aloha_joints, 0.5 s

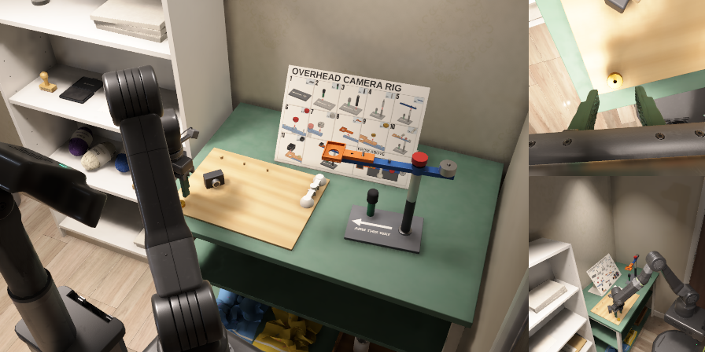R joints -52 46 82 -1 51 -127, 441 375 81, 1 -1 -100, -1 -100 1, 46. Torso joints 415. Camera -343 -483 1143, 60 43 -67, 56 -83 -3
[-0.907, 0.810, 1.434, -0.021, 0.896, -2.210, 0.42, 0.415]

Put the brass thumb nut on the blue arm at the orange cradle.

[-0.906, 0.825, 1.433, -0.003, 0.879, -2.238, 0.42, 0.415]
